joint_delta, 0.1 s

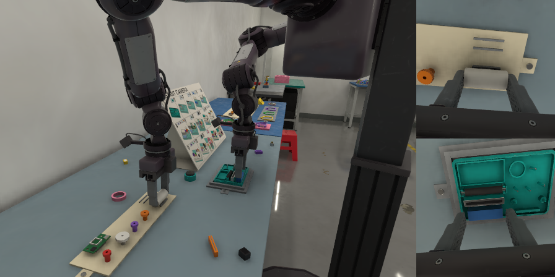R joints 74 -9 -117 98 -68 -19 -3, 238 83 51, 0 0 -100, 34 -94 0, 55. L joints 80 67 -123 108 -50 -16 -34, 346 324 29, 0 0 -100, 34 -94 0, 56. Torso joints 779. Base. Camera -124 741 391, 57 -76 -31, -80 -61 3

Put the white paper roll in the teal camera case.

R522542521559480500538479 L516515509524474499510497 B500500500
